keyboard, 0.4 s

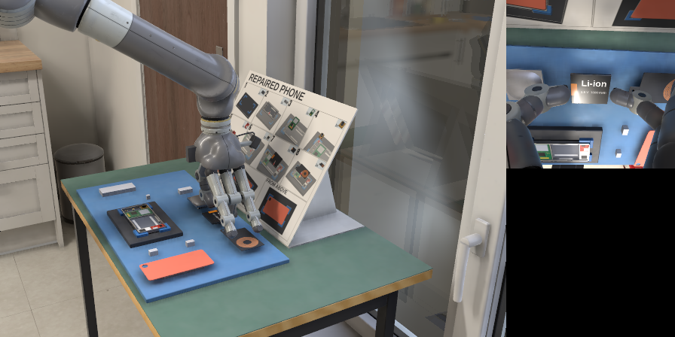R -70 519 1088, 1 100 -2, 48 -2 -88, 49, tips 0 -38 159, 30 116 165, 0 35 162, -30 125 157. Base. Camera 553, 0 36 93, 100 0 0

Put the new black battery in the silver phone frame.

> d1 f8
